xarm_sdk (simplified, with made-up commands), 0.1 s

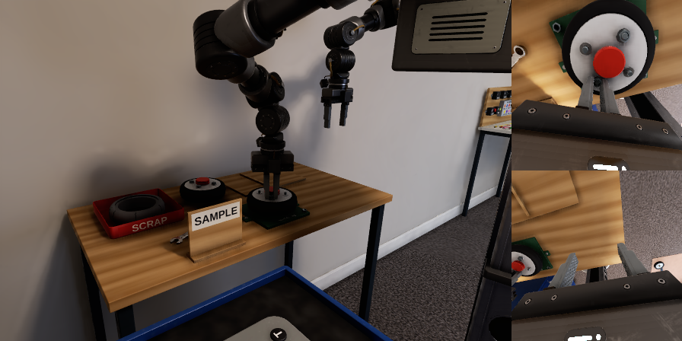R 440 -300 1067, 0 0 -100, -26 -96 0, 70. L 444 72 914, 0 0 -100, -72 -70 0, 13. Base. Camera -46 770 1255, 59 -75 -30, -79 -62 1
right.set_servo_cartesian([440.0, -299.5, 1066.5, 180.0, 0.0, -15.3])
right.set_gripper_position(542)
left.set_servo_cartesian([443.5, 72.4, 913.6, 179.9, 0.1, -45.9])
left.set_gripper_position(97)
base.move(0.0, 0.0, 0.0)

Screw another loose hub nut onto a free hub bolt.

right.set_servo_cartesian([440.0, -299.8, 1066.4, 180.0, 0.0, -15.2])
left.set_servo_cartesian([445.1, 72.2, 913.5, 179.9, 0.1, -76.8])
left.set_gripper_position(74)
